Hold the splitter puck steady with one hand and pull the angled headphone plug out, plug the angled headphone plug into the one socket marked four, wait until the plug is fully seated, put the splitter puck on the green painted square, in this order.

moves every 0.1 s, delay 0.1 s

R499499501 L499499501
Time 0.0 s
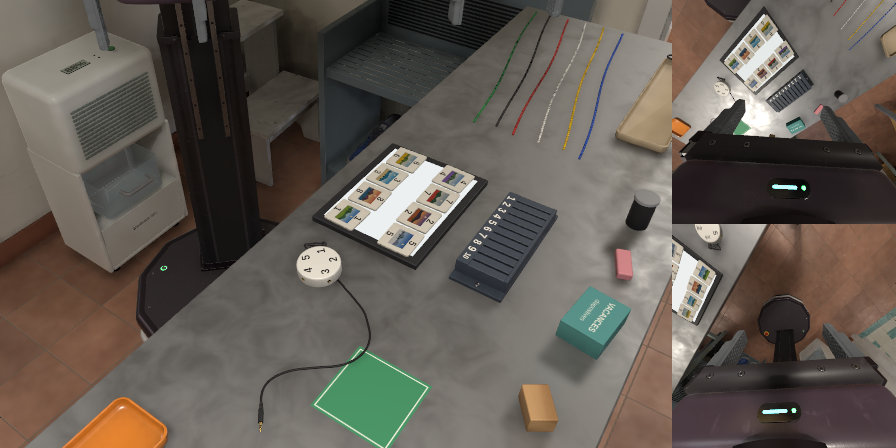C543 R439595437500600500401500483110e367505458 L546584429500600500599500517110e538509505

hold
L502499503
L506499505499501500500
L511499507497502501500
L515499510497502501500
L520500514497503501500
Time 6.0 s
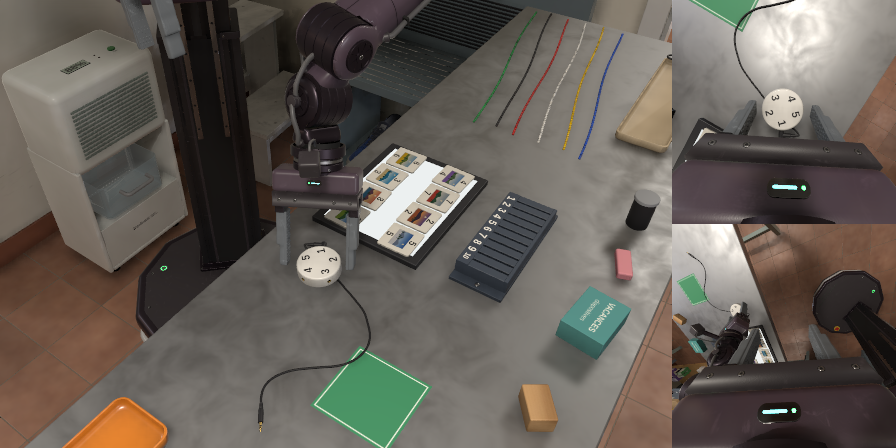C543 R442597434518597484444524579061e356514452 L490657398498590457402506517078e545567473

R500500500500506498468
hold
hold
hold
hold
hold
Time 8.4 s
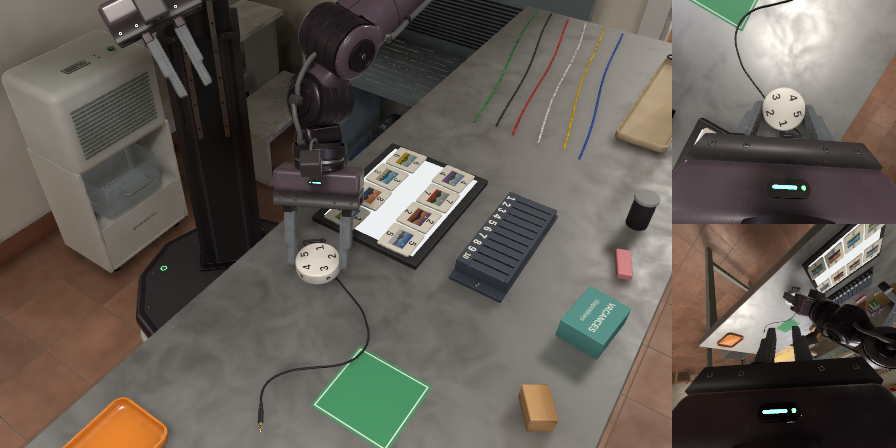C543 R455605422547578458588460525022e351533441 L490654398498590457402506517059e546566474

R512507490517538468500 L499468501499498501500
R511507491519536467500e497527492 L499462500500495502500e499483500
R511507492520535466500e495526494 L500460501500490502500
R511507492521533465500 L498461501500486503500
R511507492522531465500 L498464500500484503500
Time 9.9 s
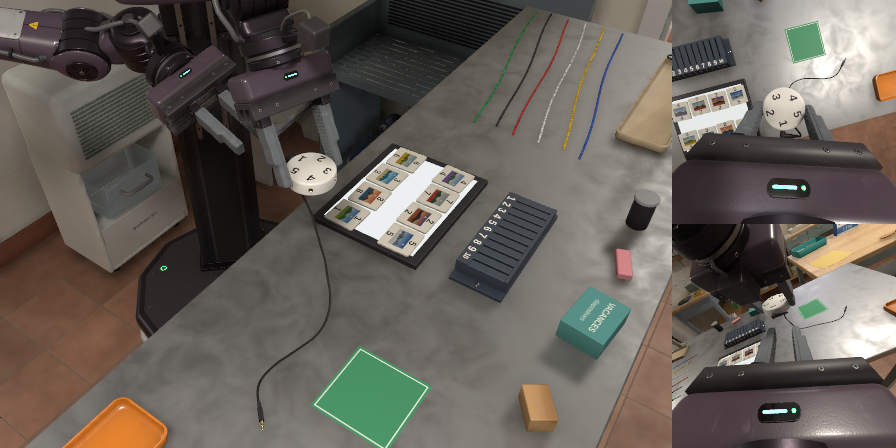C543 R471615412572525435432545442022e344588442 L489617397530589464422501438059e524532464

R505500502528510458500e506534513 L499498501498490499500e482491495
R505499502528508458500e506531514 L500498501498492499500
R503498502526505461500e505526514 L500499502499495500500e489496497
R502498502523503465500 L500500501500497500500
R501498502517502474500
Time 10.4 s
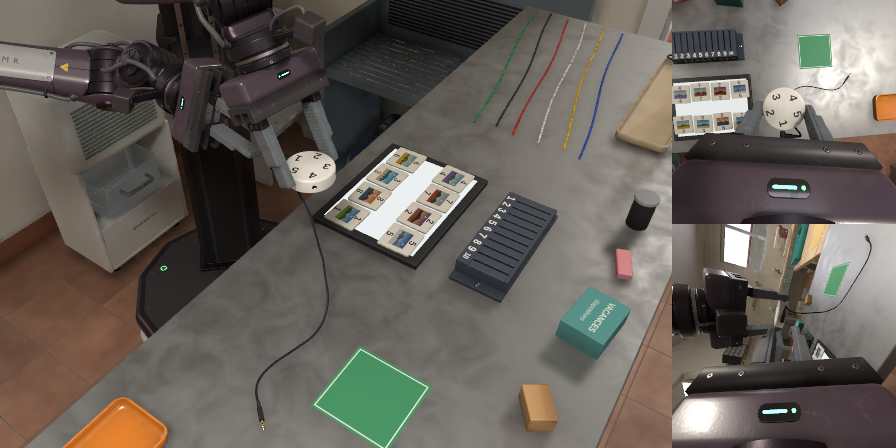C543 R473615412574505433484598489022e346604449 L489616397535587467431500428059e517528463

R500499501511501482500e502508505
R500498501506500490500
hold
hold
hold
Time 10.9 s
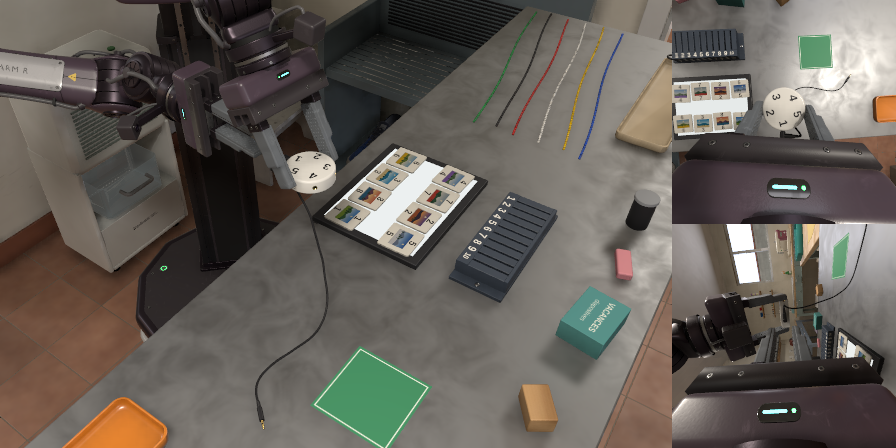C543 R473615412574500432501600500022e347607451 L489616397535588467431501428059e517528463

hold
hold
R501499501 L501499502
hold
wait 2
R507500496
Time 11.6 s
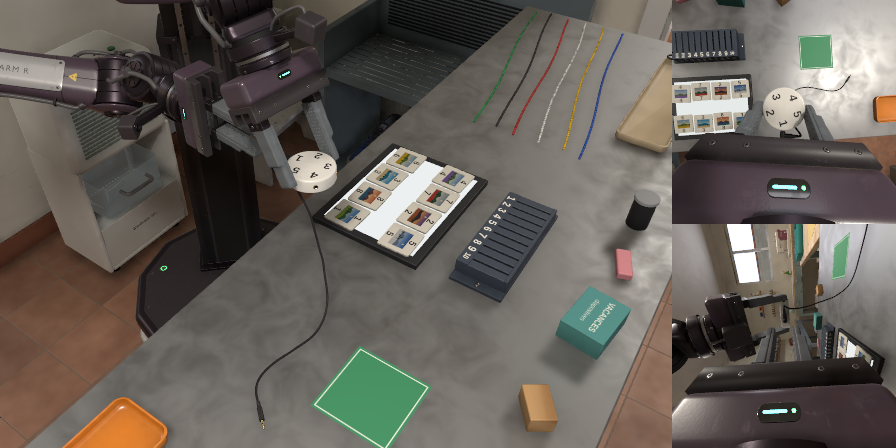C543 R473615412574500433500600500022e347607451 L489616397535588467431501428059e518528463

R514501489
R517501486
R517501486500499501500
R514500489
R510499492
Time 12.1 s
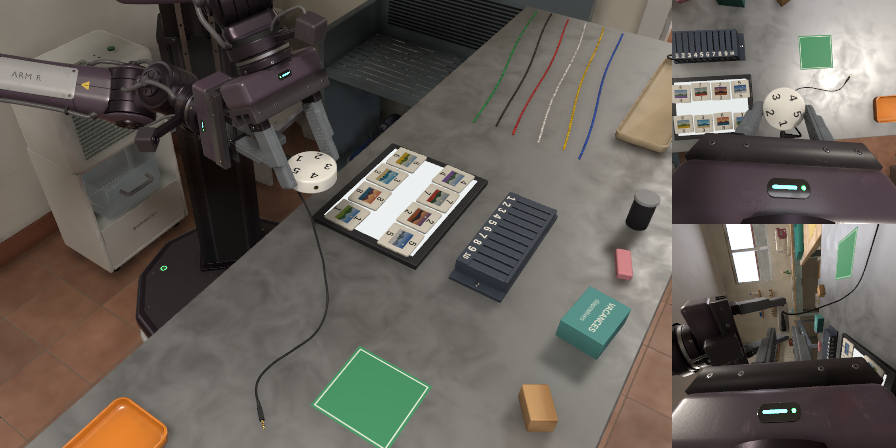C543 R481616404574500433500600500022e354607448 L489617397535588467431501428059e518528463

R506499496
R503499498
hold
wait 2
R500499501500500500478
hold
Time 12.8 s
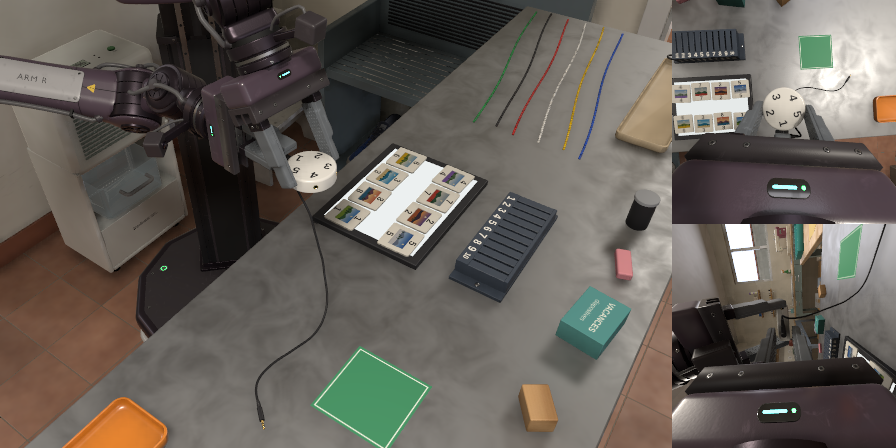C543 R483616403574501433500600500022e356608447 L489616397535588467431501428059e518528463

hold
hold
hold
hold
R499500502
R497500504e499498498
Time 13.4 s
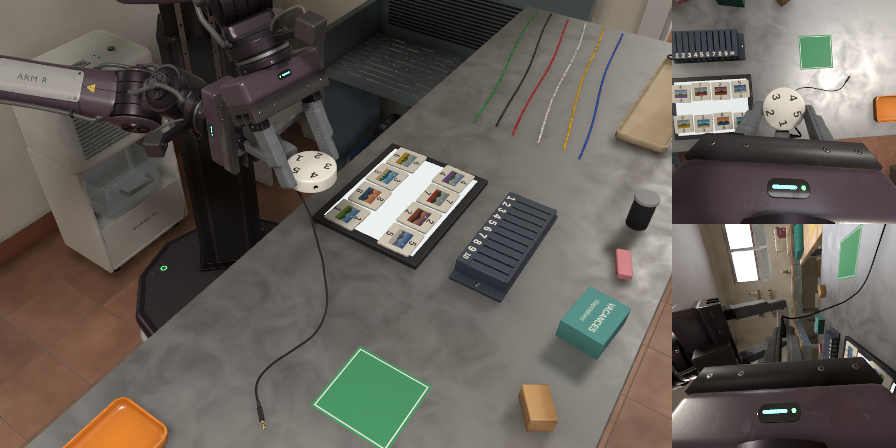C543 R483616403574500433500600500006e356608447 L489616397535588467431501428059e518528463

R495500506 Le496498500
R493499507
R492499509
R491500510
R491500509
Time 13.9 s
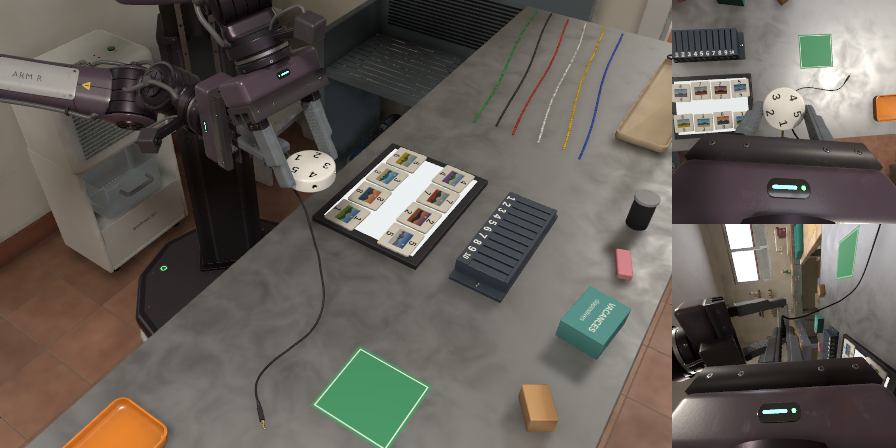C543 R480616406574501433500600500006e353607448 L489616397535588467431501428059e517528463

R492499508
R494499507 L500499501501503500500
R495500506 L499499501504508500500e498493503
R497500504 L500499502507514500500
L500499502510520501500e506495506
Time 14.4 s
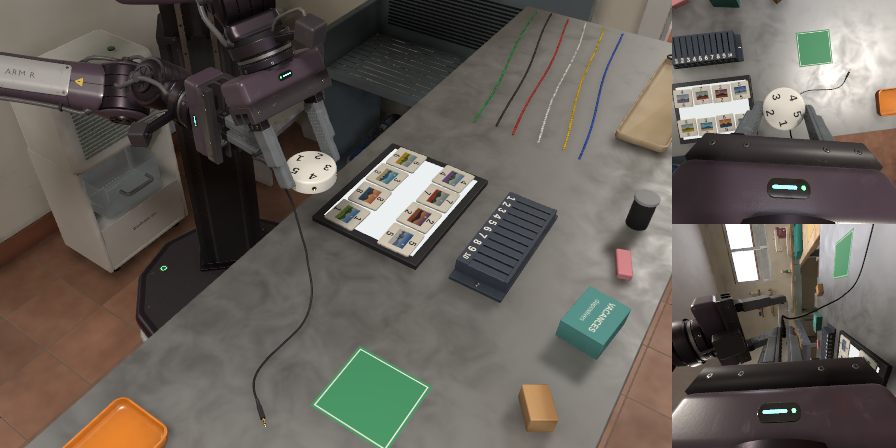C543 R477616408574500433500600500006e350607449 L489616397532589468423505436059e517525465

L500500502512527502500
L500499501514534502500
R500499501 L500499501514539503500
L500499501512541505500
L500499502510542506500
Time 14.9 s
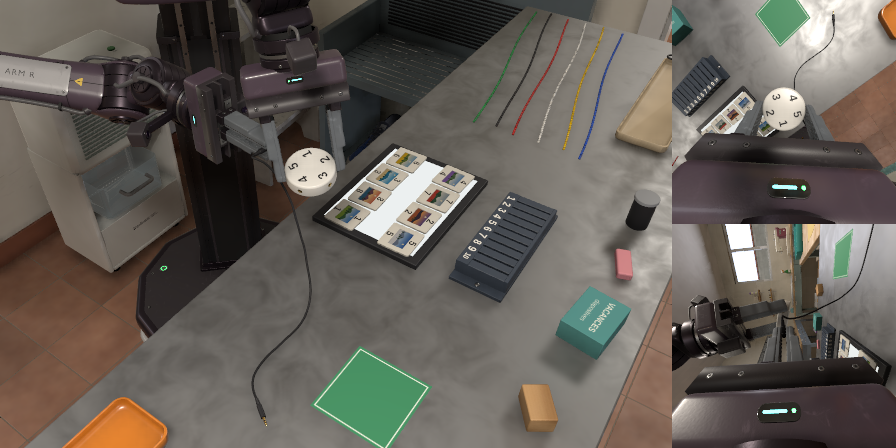C543 R477616408574501433500600500006e350607449 L489617397509597478400509498059e525525470

L500499502507542506500e513508504
L500498501505543507500
L500499501503543508500e511512500
L499499501501542510500
L499500501499542511500e508514497
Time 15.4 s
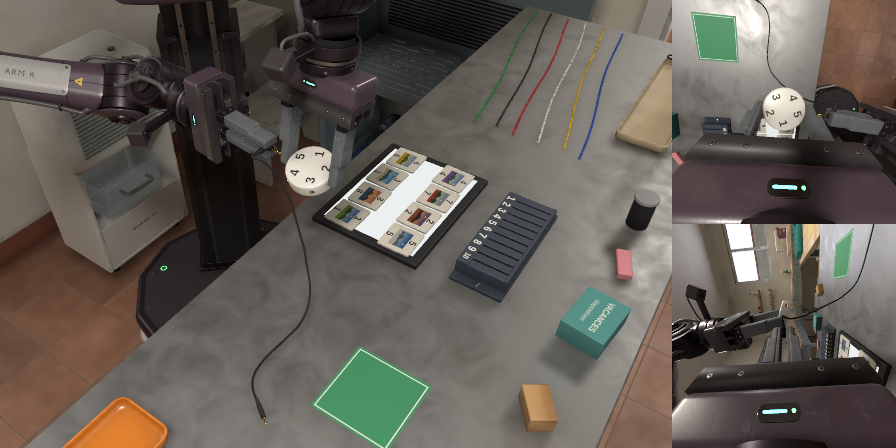C543 R477616408574501433500600500006e350607449 L489617397481598491430493571059e532529472

R500500501 L500499501496542512500
R501500500 L500499501494540513500e503511496
R502499499499500499500 L499499501493537512500e502512495
R503499498 L499500501492531511500
R503499498 L499499501493524510500
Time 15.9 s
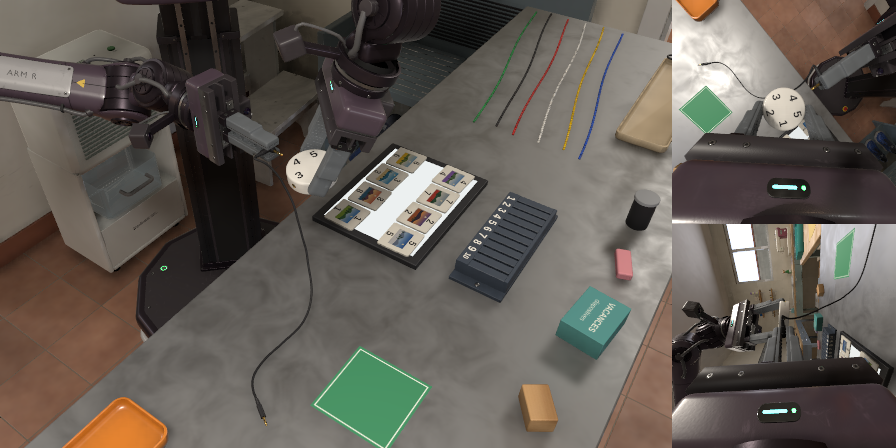C543 R478616407574500433500600500006e351608449 L489616397457590503496495600059e535535471

R503499499 L499499502495517507500
R501499499 L499499502497510504500
R500499500
R499499501
L499499501500500500500
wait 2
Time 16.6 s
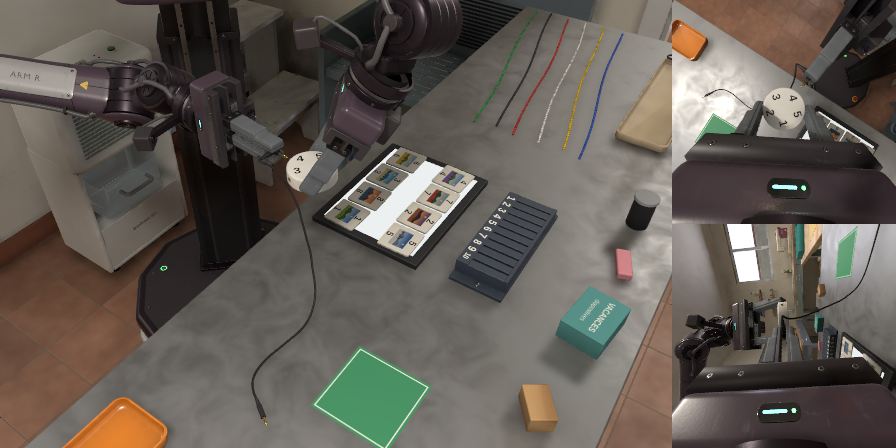C543 R479616407574499433500600500006e352608449 L489617397452587506513500599059e535535470

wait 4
L498499501
hold
R498499501
hold
hold
R502499499
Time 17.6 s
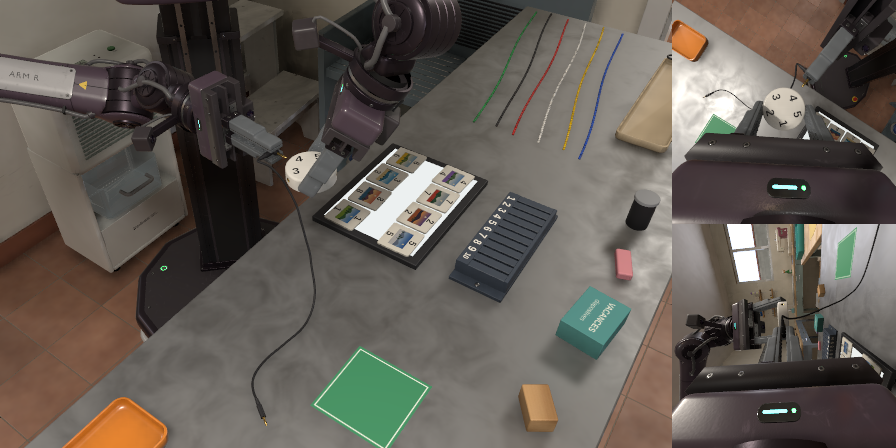C543 R479616407574499433500600500006e352608449 L489616397452587506513500599059e535535470

R503499497
R503499497
R503499498
R503499497e505497495
R504499497
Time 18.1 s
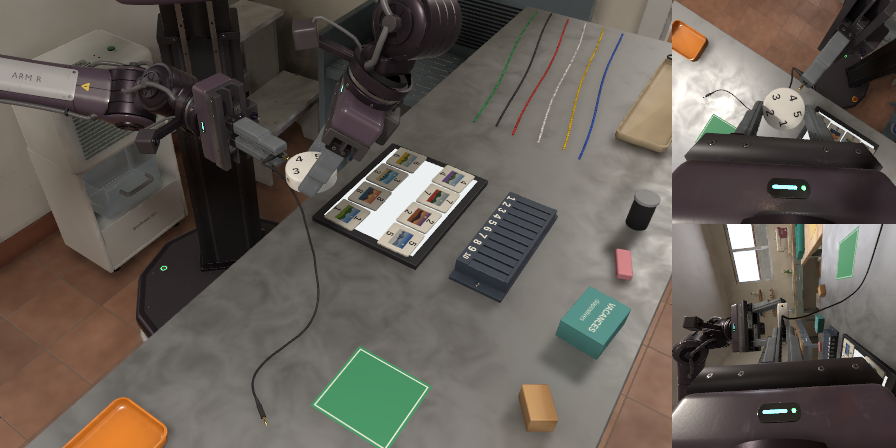C543 R481616405574499433500600500006e354607448 L489617397452587506513500599059e535535470

R505499496
R505499495
R505499496 L498499503
R504499496 L497499504
R504499496 L495499505
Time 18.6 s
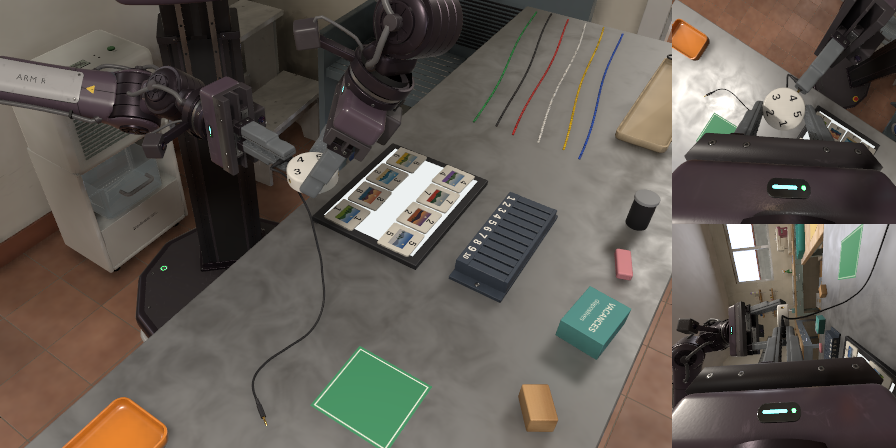C543 R483616403574499433500600500006e356607447 L490616397452588505512501599059e535535471

R504499496 L494499506
R503499496
R503500495 L493500506
R503500495
R503499496 L492500507
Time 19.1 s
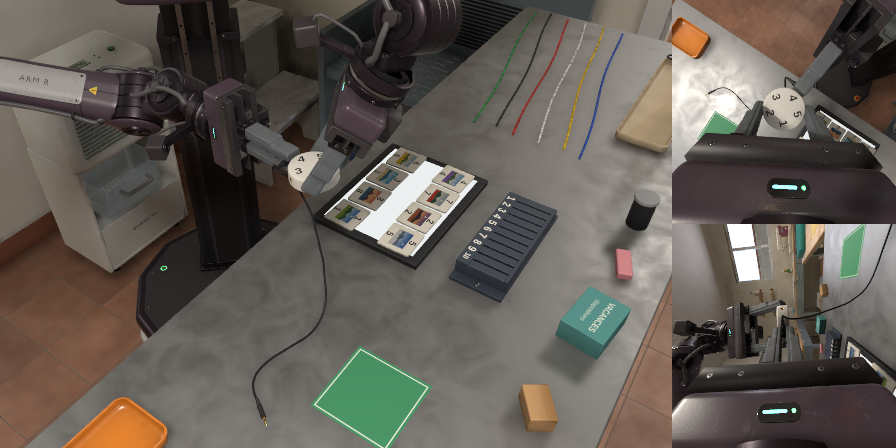C543 R484616402575499434501600499006e357607446 L490616397453588504512502599059e535535471

R503499496
hold
R500499498 L493500506
R498499501 L494500505
R496499502 L496500503
R496499503 L498500502
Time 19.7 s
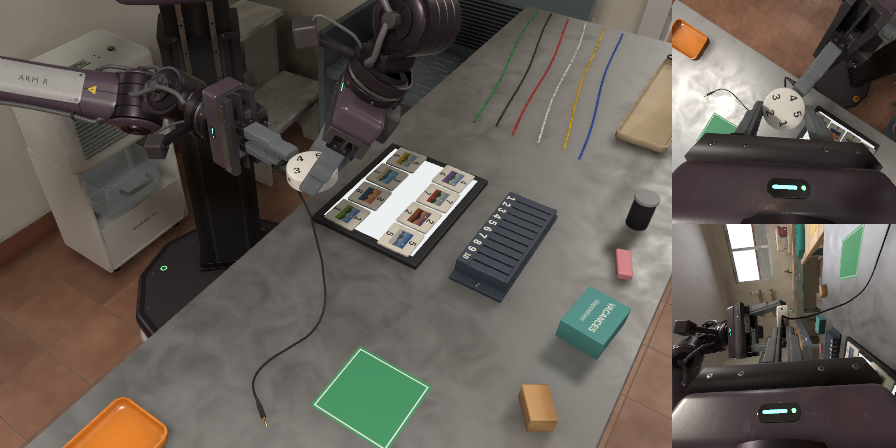C543 R483616402574500433500600500006e356608447 L489616397452587506513501599059e535535471

hold
R498499502
hold
hold
R498499502500500500530
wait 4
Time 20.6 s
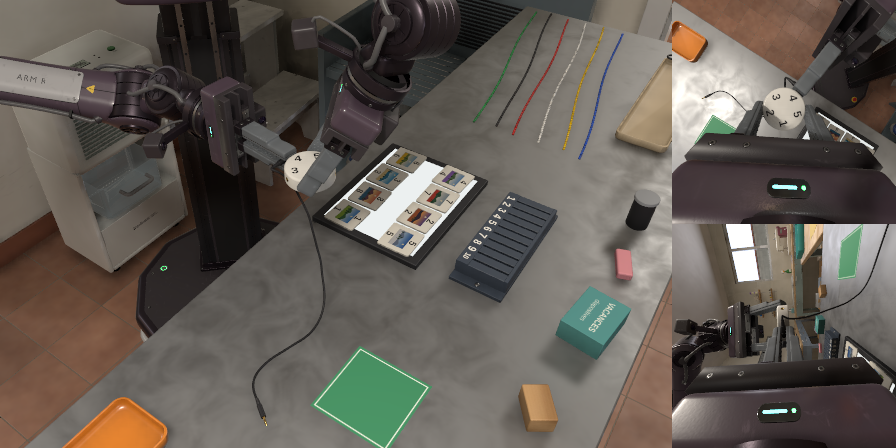C543 R483616403574500433500600500010e355608447 L489617397451587506513500599059e535535470

hold
hold
hold
R497499503
R494499506
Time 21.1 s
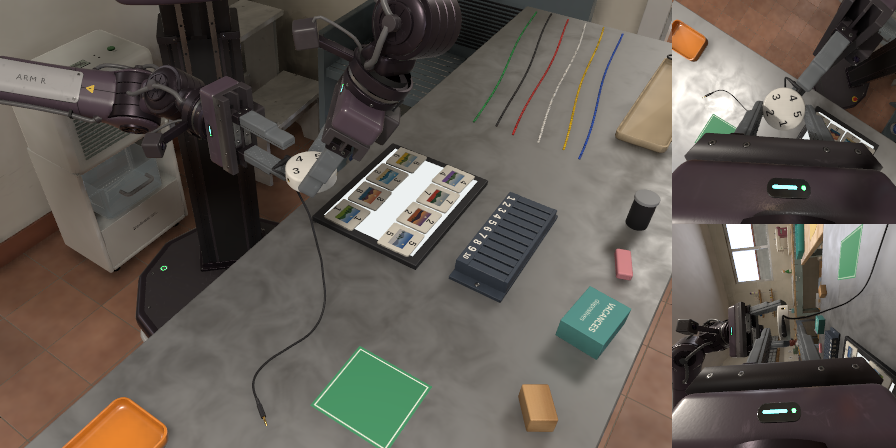C543 R482616403574500433500600500036e355608447 L489617397452587506513500599059e535535470

R491500509499500502500e493495500
R487501512496499506500
R487507511491496513500 L499499501
R490519505486493522500
R496527499482491530500e490477489
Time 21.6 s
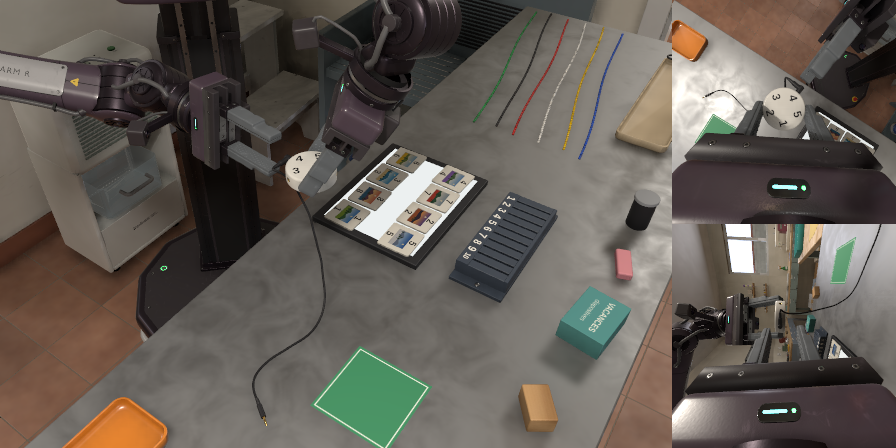C543 R477620407577507437481597486036e348603447 L489616397452587506513500599059e535535470

R501530493479489535500e498473484
R504529489476488539500e506471481
R507525486475487541500e514469479
R509520485476487541500e522471479
R510517484477489538500e529473480
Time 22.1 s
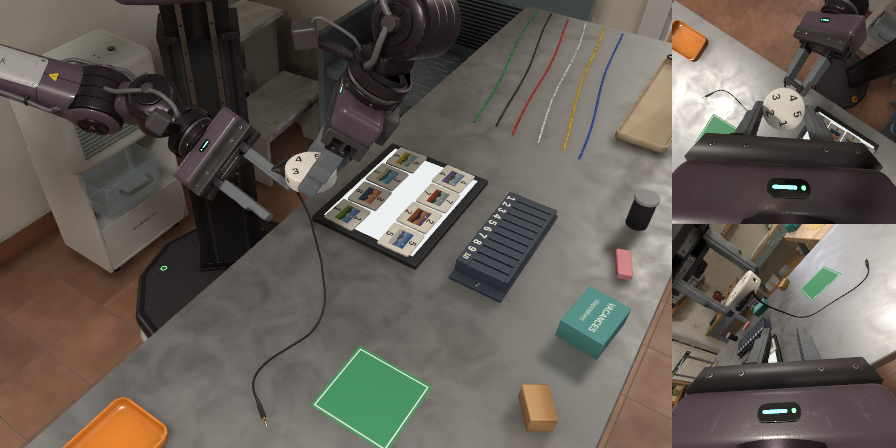C543 R480635401575537445434546441036e353587437 L489616397452587506513500599059e535535470

R512515484480490532500e534477482
R513514485485492526500
R514513485490495517500
R515513486496498508500
R514513488499500503500
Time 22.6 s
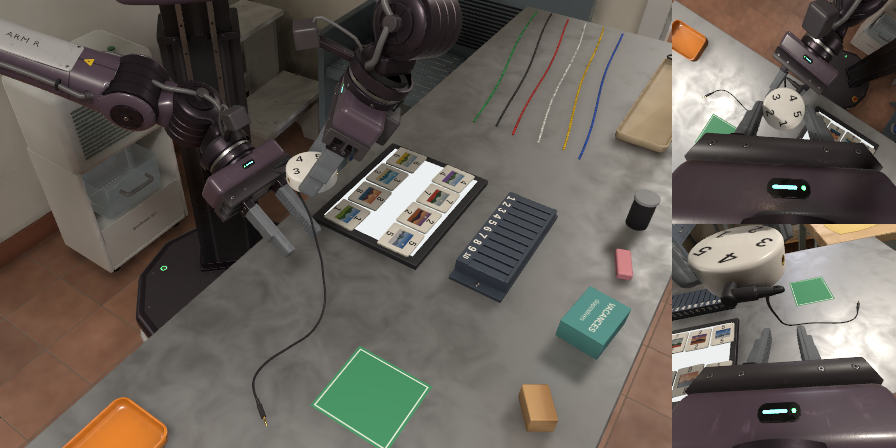C543 R488643392564551442433501426036e369581431 L489617397452587506513500599059e535535470

R513511488
R511509490
R508506493
R504503497
R500500499
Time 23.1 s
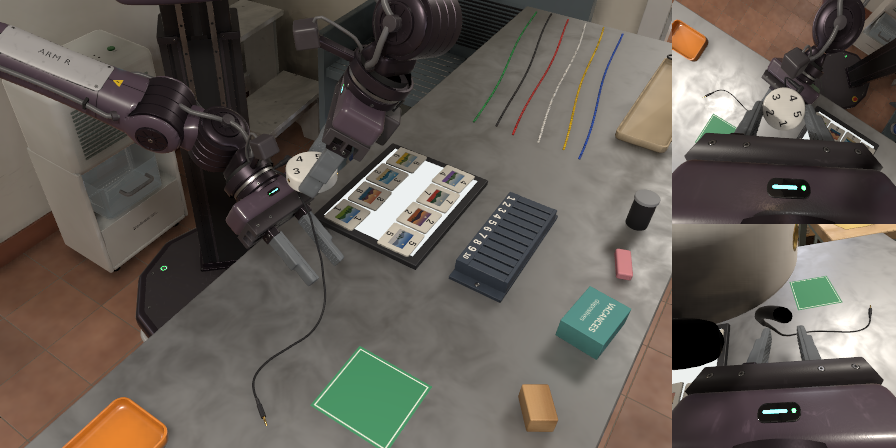C543 R494648386563551442433500426036e376584431 L489617397452587506513500599059e535535471

R499499501
hold
hold
R499499501500500500464
hold
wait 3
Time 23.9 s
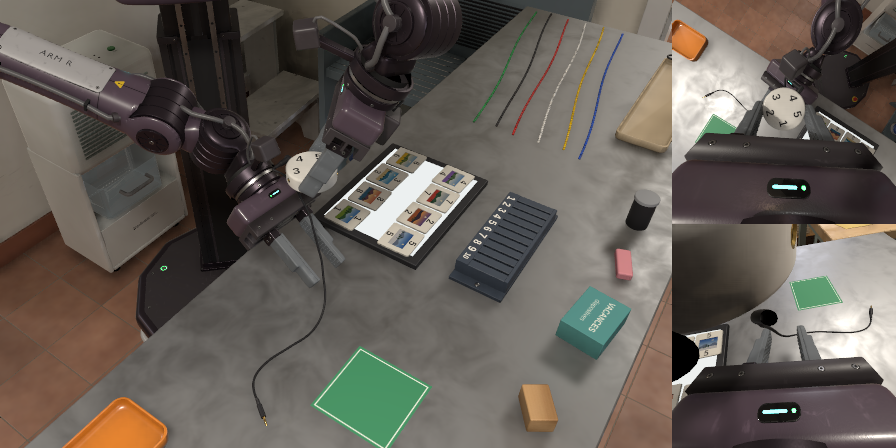C543 R494648386563551442433500426023e376584431 L489617397452587506513500599059e535535470

hold
hold
hold
L499499500500499500500
R499498500 L500499498500498500500
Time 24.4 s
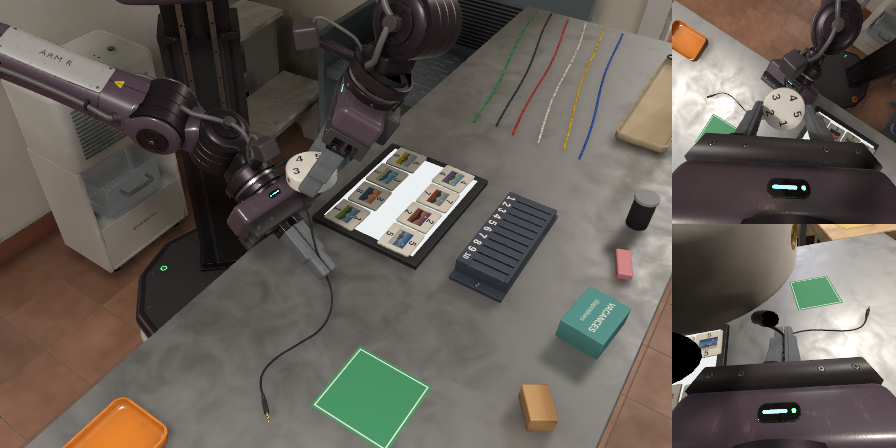C543 R494648386563551442433500426001e376584431 L489617397451587506512500599059e535535470

R498498497e502496499 L502499493500495500500
R496497493 L504499488500492500500
R494496488 L506499484499490500500
R492496484 L507499480499487500500
R491496481 L507499477500485500500
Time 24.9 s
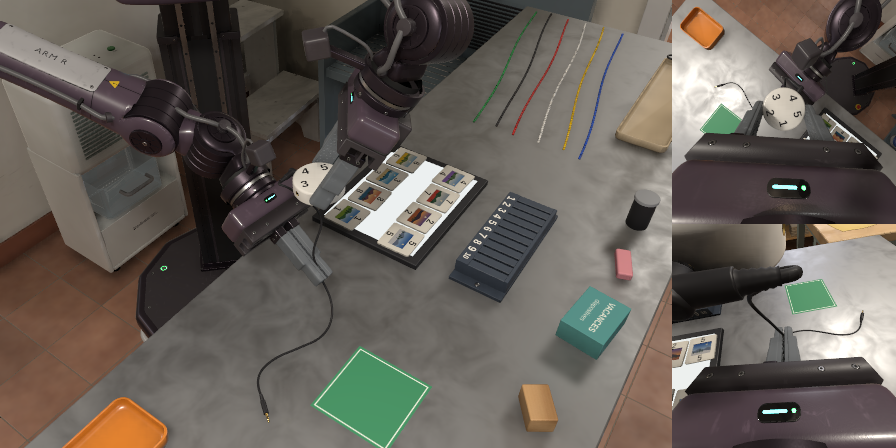C543 R492647381563551442433500426001e376583431 L492616389451587498496500600059e535538469

R490496478501499500500 L508500474500483499500
R489496476501499501500 L509503472500481499500
R488496474501499502500e504493498 L510507471499481500500
R489498474502499502500e506492498 L510513470499481500500
R489498474503499503500 L510519470500480500500
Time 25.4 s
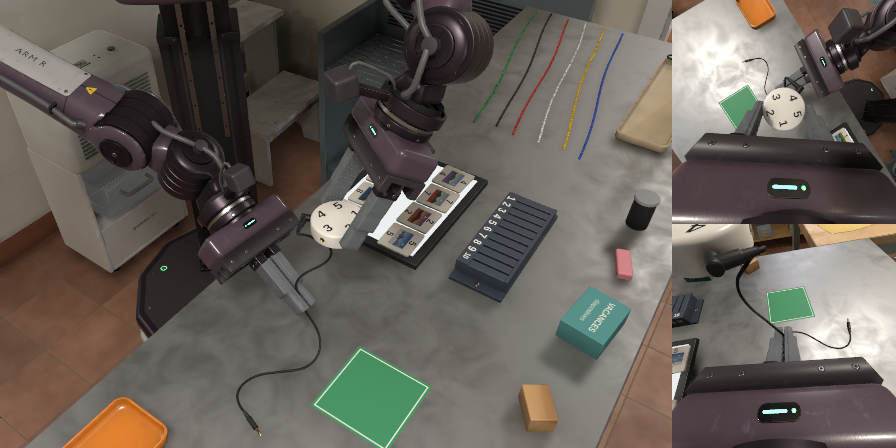C543 R487645367563554444434500425001e376580430 L498620373455587482462500593059e532544464

R488500475503499504500 L510524472500480500500
R489499476503498503500 L510527473499481499500
R490502479503498503500 L508529476499482499500
R490503481503499503500 L507531478499483500500
R492505484503499504500 L506532482499485500500
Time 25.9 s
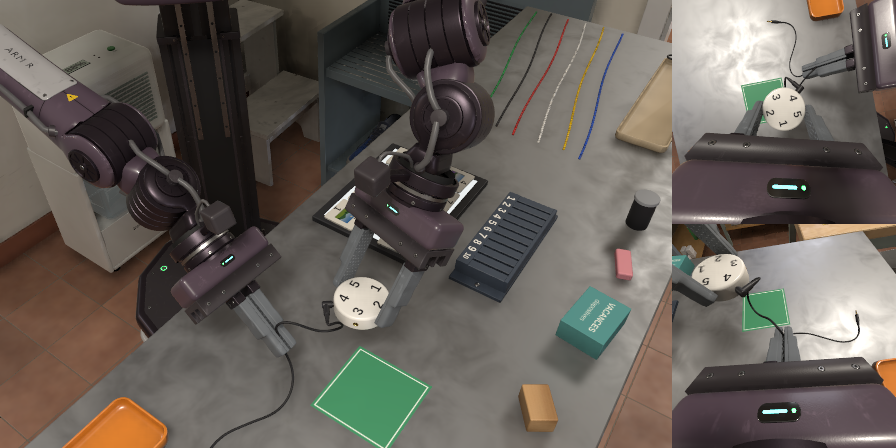C543 R482647354561561450436500423001e380578430 L504636358464587467433500574059e526557458

R493506487503498504500 L504532486499488500500
R495507492502498503500 L503531491500490499500
R496507497502499502500 L501529497500492499500
R497507501 L499525500
R498506501500500501500 L499521502499498500500
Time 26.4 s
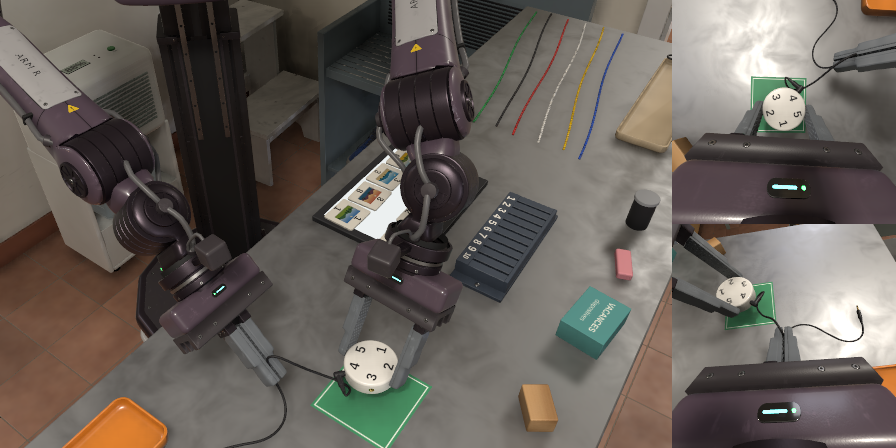C543 R480651349559566454438501421001e386579431 L506653352470588462421500562059e520568454

R499505502500500501500 L499515503
R499503502 L500508503
L499504503
R498500501 L499502503
R500500500
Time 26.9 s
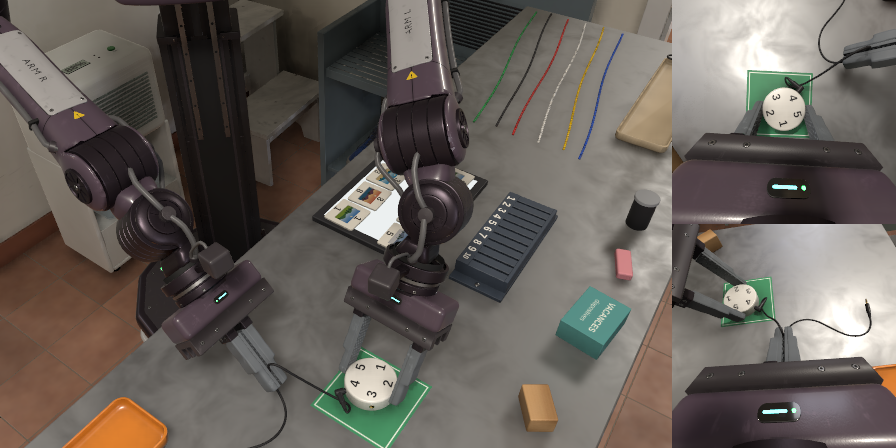C543 R480653349558567454438500421001e387580431 L506658352471587461421501561059e518572454

R505502499
R506503499
hold
hold
hold
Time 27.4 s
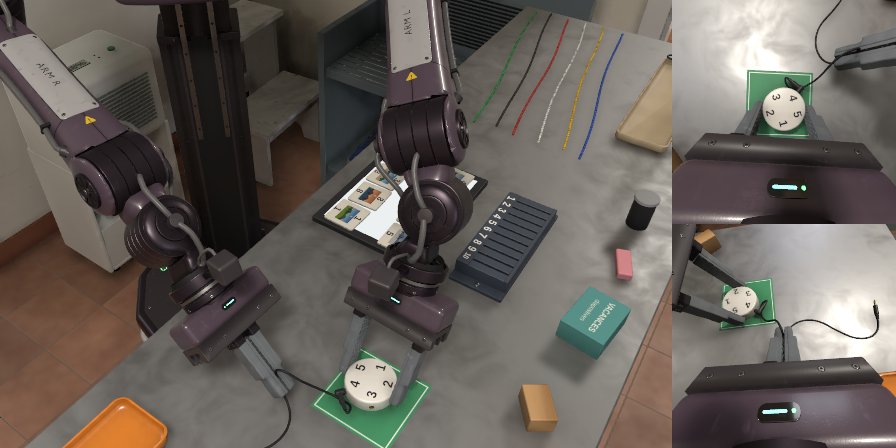C543 R482655348558567454438500421001e391581432 L506658352471587461421501561059e518572454

hold
hold
hold
R499498503
hold
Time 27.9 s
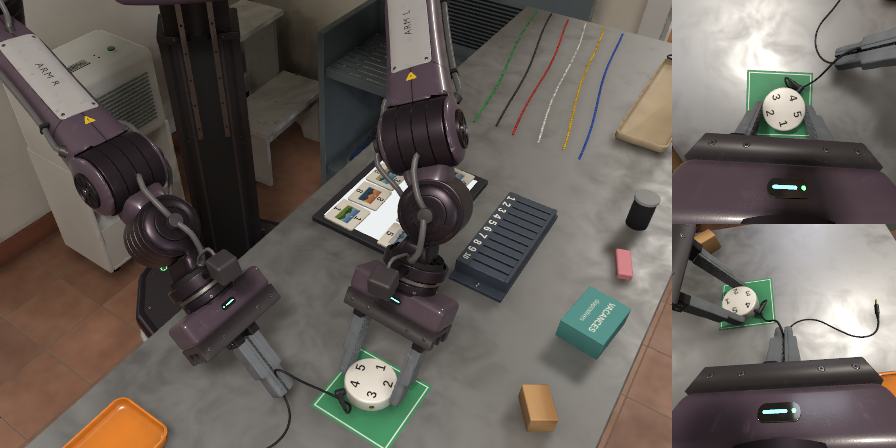C543 R482654348558567454438500421001e391581432 L506658352471587461421501561059e518572454

hold
R498499501
hold
R499499502500500500523 L498500503501500500516
hold
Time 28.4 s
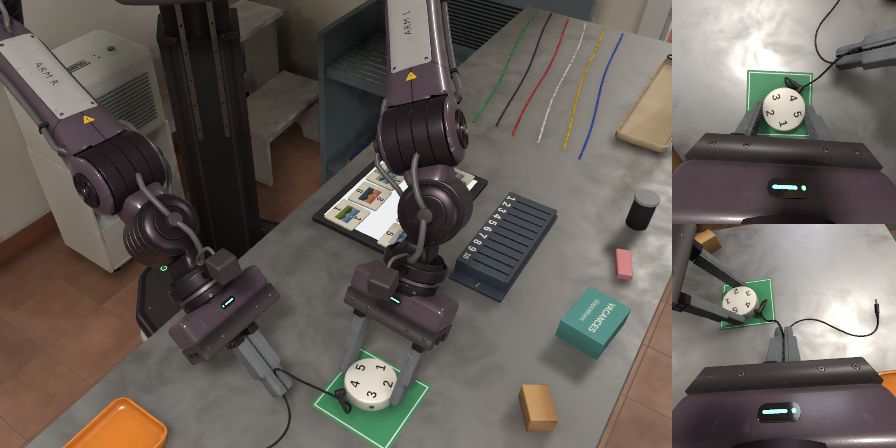C543 R482654348558567454438500421001e391581432 L506658352471587461421500561059e517572454

L498500503500500500500
L499500503
hold
hold
R496498504 L499495504
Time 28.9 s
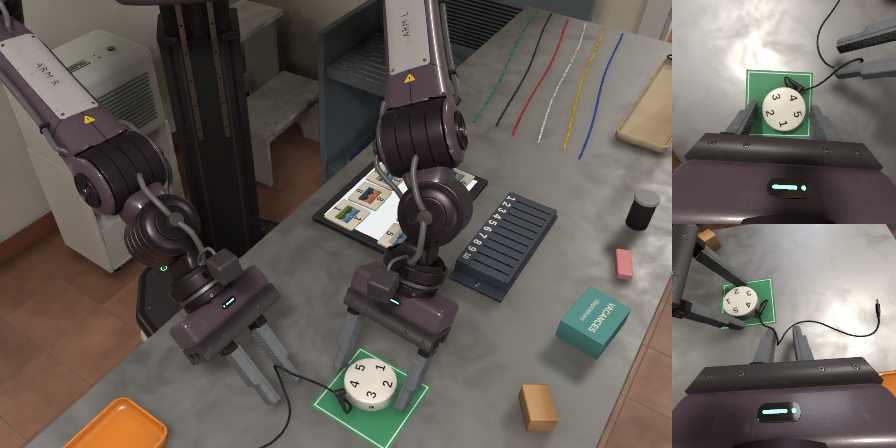C543 R482654348558567454438500421024e391581432 L506658352470587462421500561075e517572454

R491496508 L499489504
R484493513e478492496 L499482506
R479490517 L498474508
R476487520 L497469512
R475484521 L497465515
